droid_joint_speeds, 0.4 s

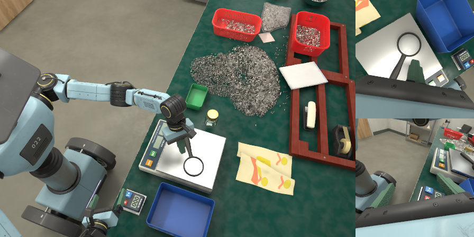R joints 54 30 -31 92 -68 88 -76, 447 -77 92, -22 88 -42, 84 39 38, 110. L joints 89 14 -42 47 62 -100 -20, 651 167 148, 29 -29 -91, -70 -71 0, 0. Torso joints 40. Camera 747 -222 1053, -15 49 -86, 94 33 2

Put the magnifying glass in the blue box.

[0.00, 0.00, 0.00, 0.00, 0.00, 0.00, 0.00, 0.00, -0.01, 0.05, 0.01, 0.02, 0.02, -0.03, -0.07, 0.64, 0.000]
